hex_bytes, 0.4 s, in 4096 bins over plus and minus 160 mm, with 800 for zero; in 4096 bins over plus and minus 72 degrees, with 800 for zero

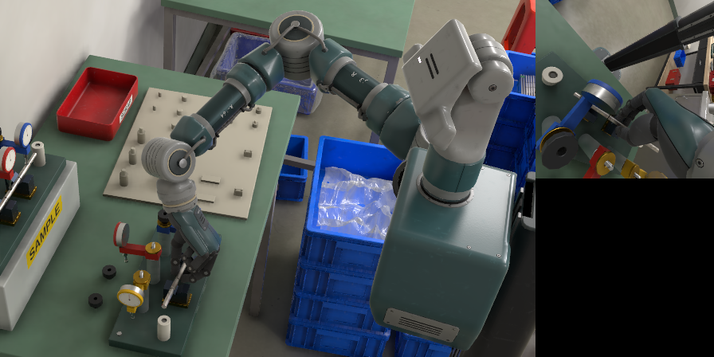R -45 1102 963, -33 91 -25, 93 28 -24, 4, tips 16 35 125, 24 54 125, 6 54 125, -10 43 56, -22 42 51. Base. Camera 1183, 6 67 74, 100 -10 0

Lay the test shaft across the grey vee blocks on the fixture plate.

8FC8108397FD8A77CBFFF800800800800800800800800800800800800800800800800800800
